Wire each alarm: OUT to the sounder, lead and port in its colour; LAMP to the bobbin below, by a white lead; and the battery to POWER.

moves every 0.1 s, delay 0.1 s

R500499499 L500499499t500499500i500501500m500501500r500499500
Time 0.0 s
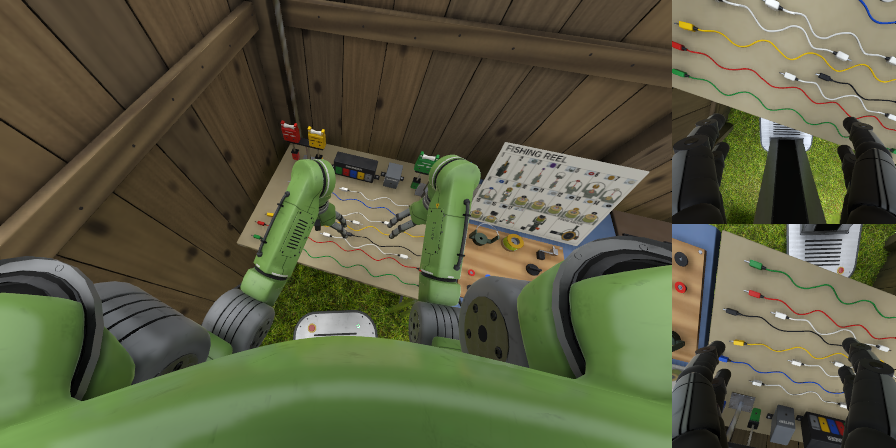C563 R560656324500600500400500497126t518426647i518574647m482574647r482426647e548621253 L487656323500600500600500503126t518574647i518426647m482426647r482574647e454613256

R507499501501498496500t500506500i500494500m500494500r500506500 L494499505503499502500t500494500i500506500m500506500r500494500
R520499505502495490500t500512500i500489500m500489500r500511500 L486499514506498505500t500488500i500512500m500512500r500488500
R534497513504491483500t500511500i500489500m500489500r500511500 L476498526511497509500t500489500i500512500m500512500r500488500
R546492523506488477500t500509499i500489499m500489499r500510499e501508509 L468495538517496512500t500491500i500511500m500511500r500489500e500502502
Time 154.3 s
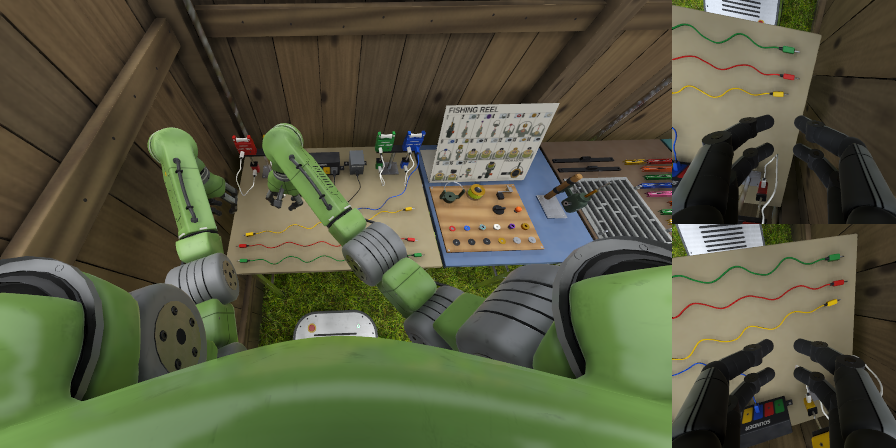C563 R465655349483598504403483518022t519481647i518519647m482519647r482481647e522607284 L412655343501600501403501475022t518519647i518481646m482481647r482519647e439607271

R560505509498522497500 L507515498500478500500e503507496
R560504509498522497500 L507515498501478500500
R560504509499522497500 L507515497501478500500
R560503509499522497500 L507514498500478500500
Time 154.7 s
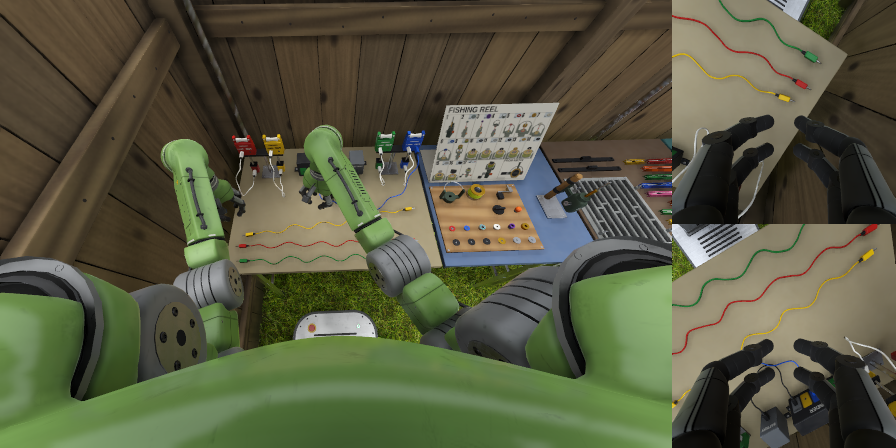C563 R490658353488599506414487549022t519481647i518519647m482519647r482481647e533609280 L414662342500600502417501444022t518519647i518481646m482481647r482519647e440610269

R561503509498522497500 L507514498500478500500
R561504509497522497500 L506514499500478500500
R560503510498522497500 L506515499500478499500
R559504510498522497500 L505515499500479499500
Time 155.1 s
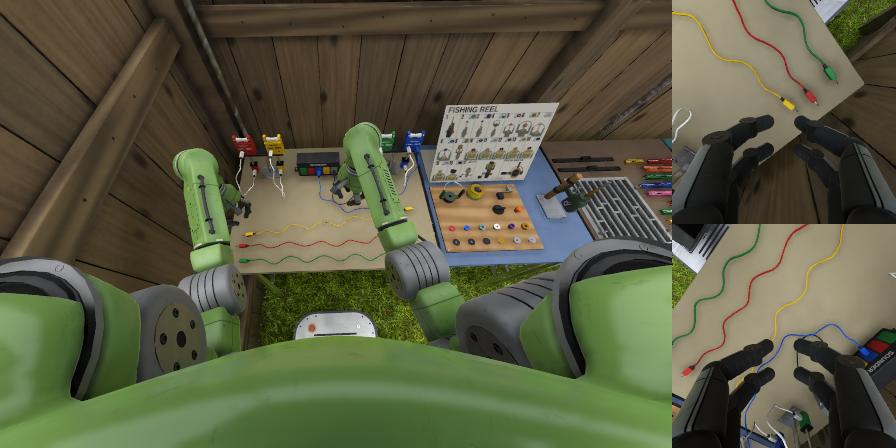C563 R516659357494600506434491575022t519481647i518519647m482519647r482481647e540608279 L416669342500600501440501420022t518519647i518481646m482481647r482519647e441611268

R559504510498521498500 L505514498501479500500
R559506510498521498500e516502511 L505514498501478500500e502501497
R557513510498520499500e508502507 L505514499500478500500e501503500
R554522510498517499500e516506514 L504515499500478500500e500502502
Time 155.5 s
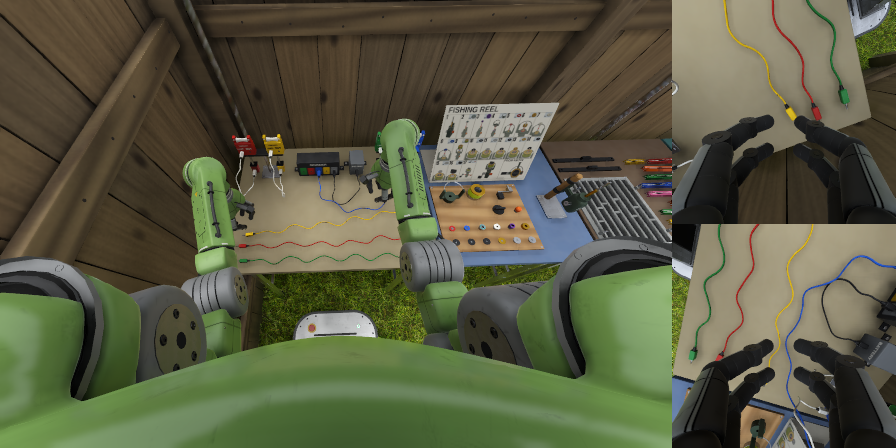C563 R542662362498600504461496592022t519481647i518519647m482519647r482481647e547608283 L418675342500600502468502405022t518519647i518481646m482481647r482519647e442612267

R548532508498514499500e509505509 L504515499500478500500e501504500
R541540507499511499500 L504516499500479500500
R531540505499507499500 L503514499500482500500
R522535503500504499500 L503513498500485500500
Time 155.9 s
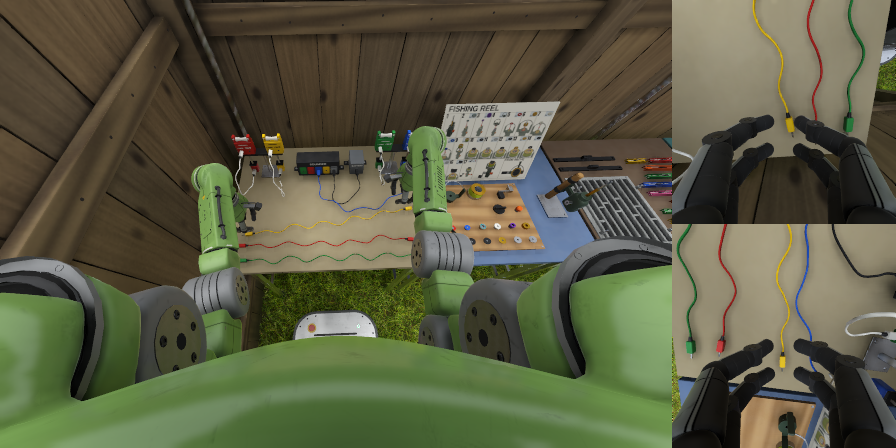C563 R561676365498600501480499598022t519481647i518519647m482519647r482481647e553610288 L420681342500600501500501400022t518519647i518481646m482481647r482519647e442613267

R515527502501503499500 L503511498501488500500
R510520501 L502509498501492500500
R504510500 L500505498500496500500
R501503499 L500501499
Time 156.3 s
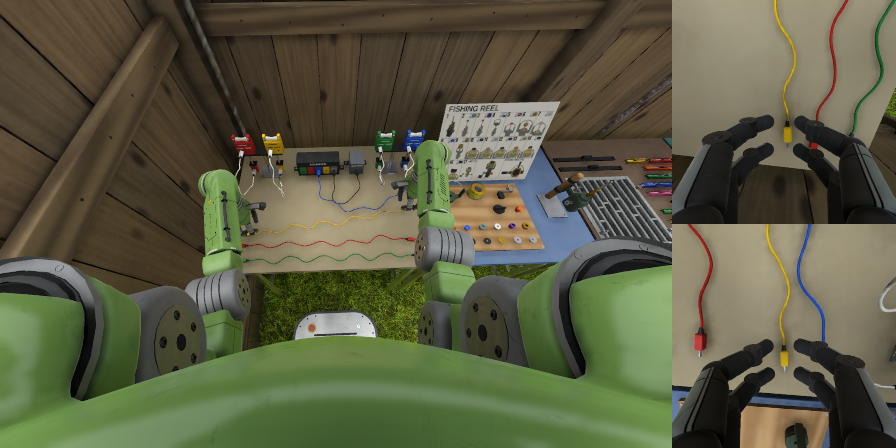C563 R568687366499600501483499599022t519481647i518519647m482519647r482481647e555613290 L421686341500600501515501401022t518519647i518481646m482481647r482519647e442614267

hold
hold
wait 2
R498499499 L499499499
hold
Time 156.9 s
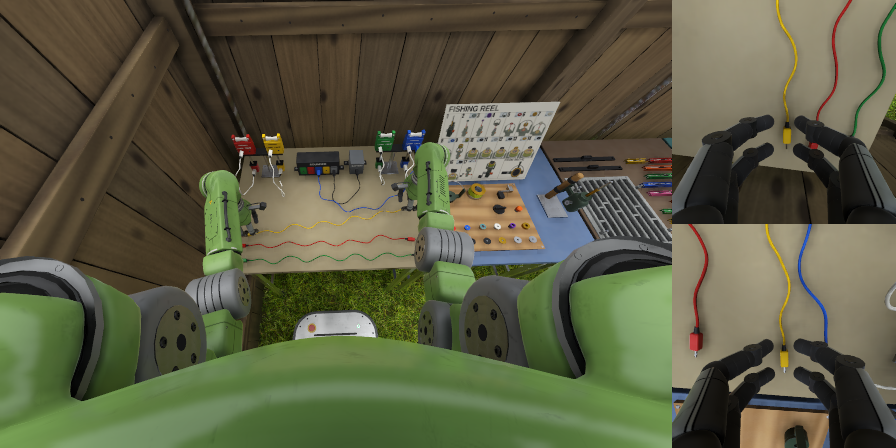C563 R568687366499600501483499599022t519481647i518519647m482519647r482481647e555613290 L421686341500600501516501401022t518519647i518481646m482481647r482519647e442614267

hold
L500500499
hold
R500500499e500493503 L500500498e499495501
R500505499e500495504 L500504498
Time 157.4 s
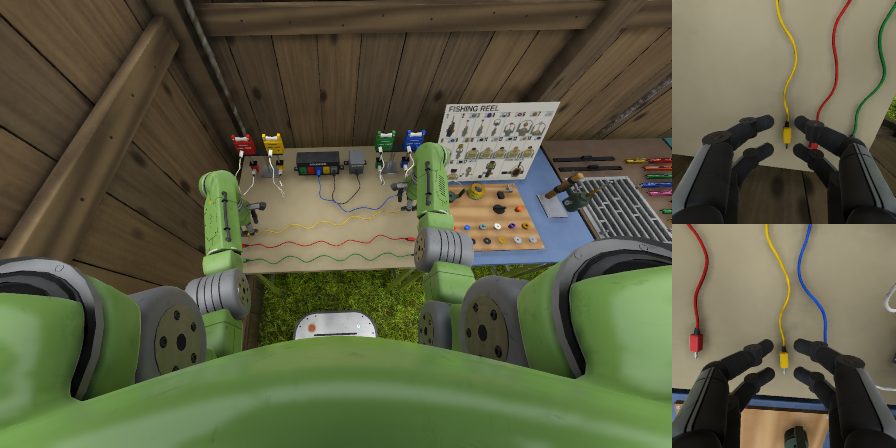C563 R567687366499600501483499599022t519481647i518519647m482519647r482481647e555612290 L421687341500600501516501401022t518519647i518481646m482481647r482519647e442613267

R500509499e500501503 L500510497501499500500e500500501
R500514498500499500500e500503501 L501516496e500506500
R501514500 L501516497500499500500
R500515499 L501516498
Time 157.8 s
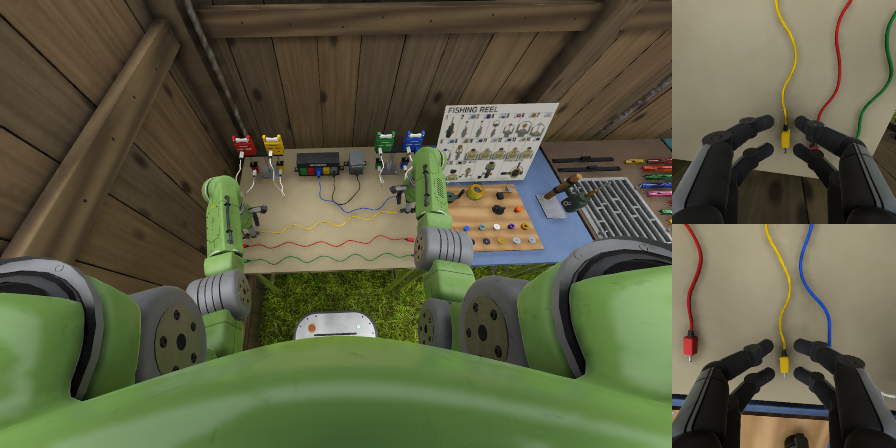C563 R567692366499600501482499598022t519481647i518519647m482519647r482481647e555614291 L421692340500600501517502401022t518519647i518481646m482481647r482519647e442616267

R500512500 L500512499
R500509499 L500509499
R500506499 L500507499
hold
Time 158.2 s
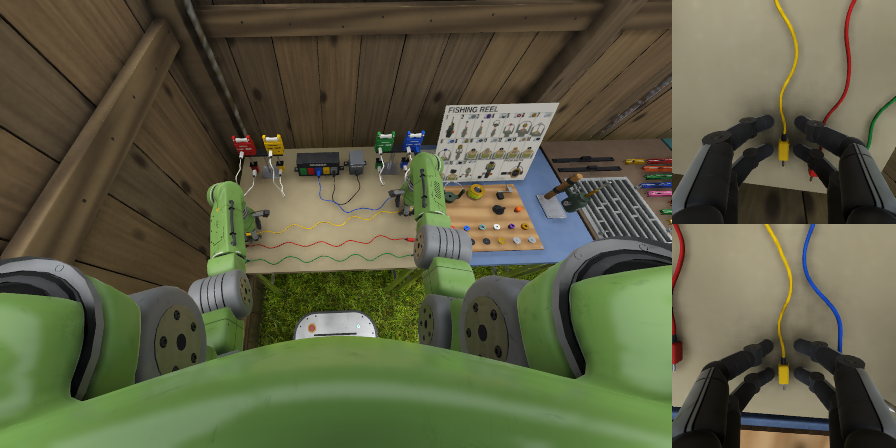C563 R567698366499600501482499598022t519481647i518519647m482519647r482481647e555615292 L421698340500600501517501402022t518519647i518481646m482481647r482519647e442617267

R500500499
Rt500503500i500497500m500497500r500503500 Lt500497500i500502500m500503500r500497500
Rt500505500i500494500m500494500r500506500 Lt500495500i500505500m500505500r500495500
Rt500505500 Lt500495500
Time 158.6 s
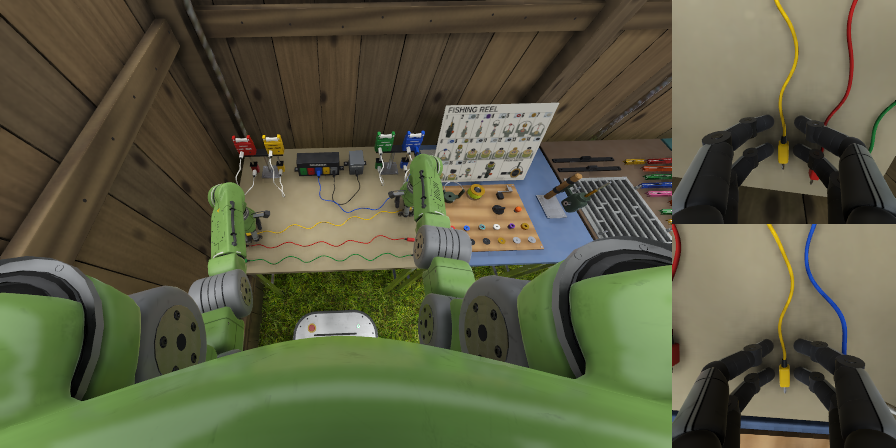C563 R567698366499600501482499598019t519483647i518518647m482518647r482482647e555615292 L421698340500600501517501402020t518517647i518482646m482482647r482518647e442617268

Rt500505500i500494500m500494500r500506500 Lt500495500i500505500m500505500r500495500
Rt500505500i500494500m500494500r500506500 Lt500495500i500505500m500505500r500495500
Rt500505500i500494500m500499500r500501500 Lt500495500i500505500m500505500r500495500
Rt500505500i500494500 Lt500495500i500505500m500501500r500499500
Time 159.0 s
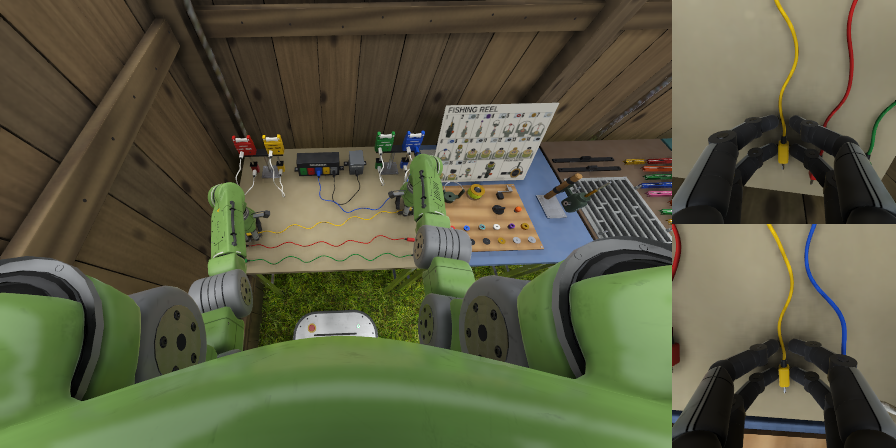C563 R567698366499600501482499598006t519489647i518511647m482513648r482487647e555615292 L421698340500600501517501402007t518511647i518488647m482486647r482513647e442617268

Rt500505500i500494500 Lt500495500i500505500
Rt500505500i500494499m500499499 Lt500495500i500505500m500500499r500500499
Rt500506499i500493499 Lt500495500i500505500
Rt500507499i500493499 Lt500494500i500506500
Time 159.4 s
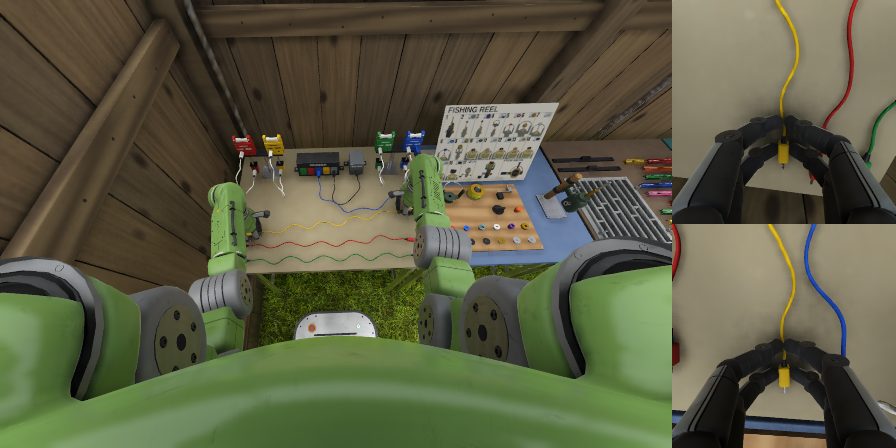C563 R567698366499600501482499598000t519493648i518507648m482513647r482486647e555615292 L421698340500600501517501402000t518506647i518491647m482486647r482514647e442617268

Rt500510495i500486493m500487495r500513495 L500501499t500494499i500507499
Rt500526484i500464475m500465479r500535479 Lt500497499i500508499
Rt499538470i500450453m500450460r500550460 Lt500481489i500526485m500523489r500477489
Rt499540467i500448446m500448453r500552453 Lt500466477i500544465m500542472r500458472
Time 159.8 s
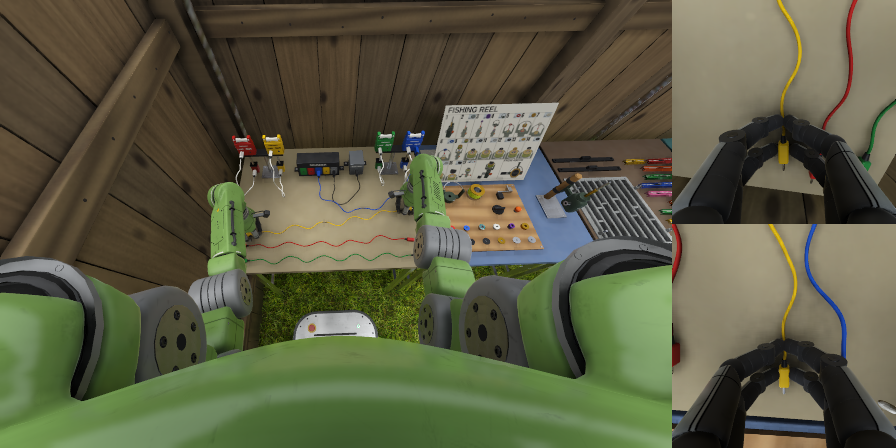C563 R567698366499600501482499598000t519496647i518505647m482511646r482488646e555615292 L421698341500600502517502402000t518506649i518492649m482486647r482513646e442617268

Ri500448447 L500502498500500500500t500457463i500554444m500552454r500449454
Rt500537469 Lt500458464i500553446r500450455
Rm500449454 Lt500460466i500551448m500550455r500451456
Li500551449
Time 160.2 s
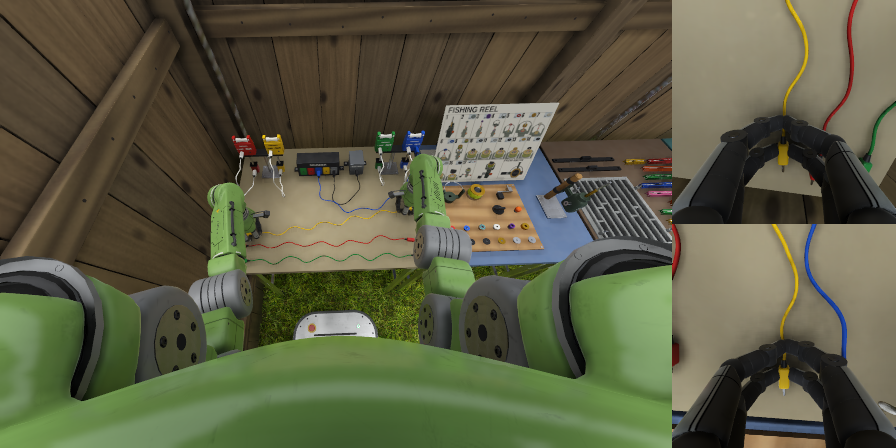C563 R567698366499600501482499598000t519497646i518506647m482510646r482489646e555615292 L421698340500600502517502402000t518503647i518495647m482489645r482510645e442617267

Lm500550456
hold
hold
hold
R500492499 L500493499
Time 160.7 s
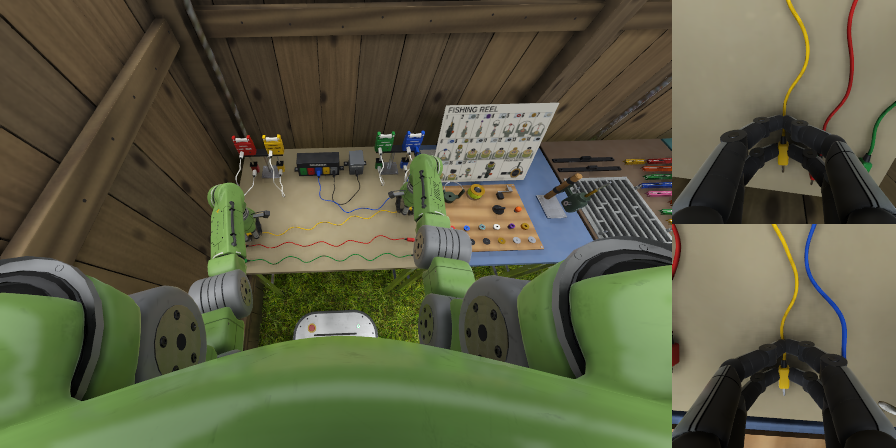C563 R567698366499600501482499598000t519497645i518506647m482510646r482489646e555615292 L421698340500600502517502402000t518503647i518494647m482489645r482510645e442617267

R499484499 L500484499500501500500
R498474498500498500500e498496496 L503475501499505500500
R496467497500497500500e497496495 L506472501497510499500
R493458496500495500500e499497497 L510473503496516499500e500491509
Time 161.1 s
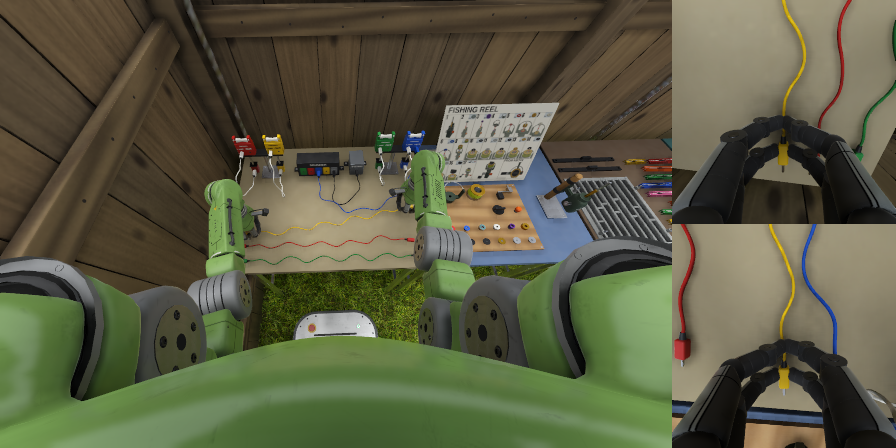C563 R567691366499600501480499598000t519497646i518506647m482510646r482489646e555614289 L422691340500600500512500401000t518503647i518494647m482489645r482510645e442614267

R489453495500493500500 L512477504495521500500
R482450493499488500500 L514479505493525500500
R476452491499483500500 L514480505493526500500
R469467488499478500500e489483491 L514482505493527501500e501496510
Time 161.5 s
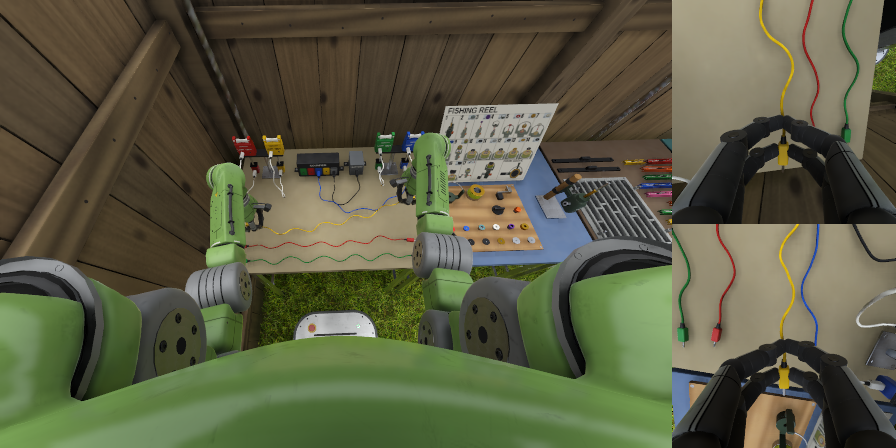C563 R561671364500600501467499594000t519497645i518506647m482510646r482489646e552610285 L427682342499600492480492402000t518503647i518494647m482489645r482510645e443611273

R464483486499475500500 L514482504493527502500
R463497485500473500500 L514482505493527502500
R464505486500473500500 L514483505493526503500
R464509487499473500500 L514482505494526504500
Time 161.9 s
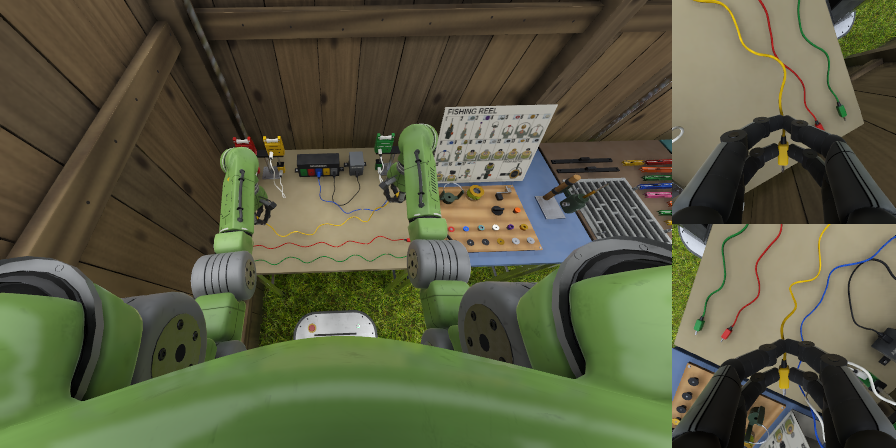C563 R546666358500600501435499576000t519497646i518506647m482510646r482489646e547610280 L433675345491598484444482419000t518503647i518494647m482489645r482510645e446609278

R464510487499473500500 L514482505494526504500
R465511487500474500500 L514482505495526505500
R465511487500474501500 L513482505495527505500
R464511488500473501500 L513483505496527506500
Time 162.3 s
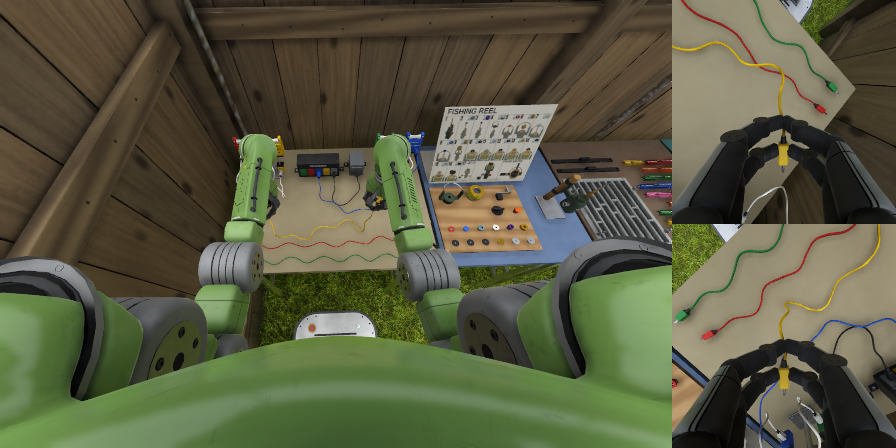C563 R531670353500600501410500545000t519497646i518506647m482510646r482489646e542613276 L438667347477596482419471449000t518503647i518494647m482489645r482510645e451607281

R464514488500473500500 L513485506497526506500
R465517489500476500500 L513488506497524506500
R467519490500480501500 L512492506498521506500
R474519492500486501500 L511498506499517505500
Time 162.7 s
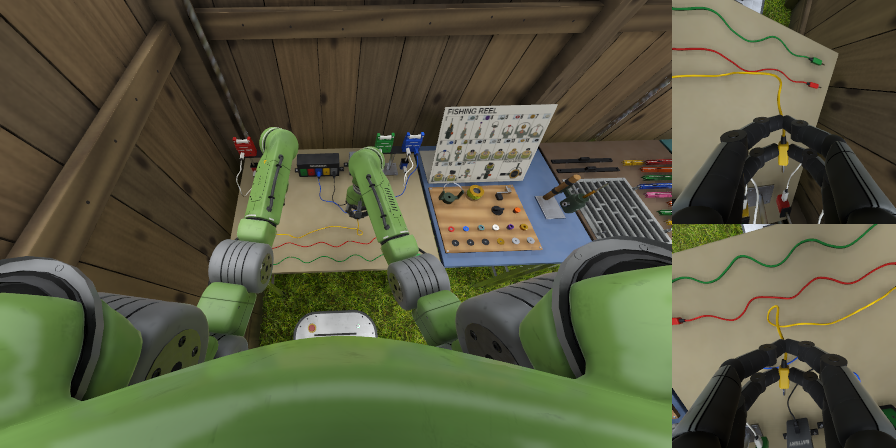C563 R515677349500600500400500508000t519497646i518506647m482510646r482489646e538617275 L444662350463592489409462484000t518503647i518494647m482489645r482510645e455608281

R482516495501491500500 L509503504499512503500
R491509497 L506502502500506502500
R497502498500499501500
hold
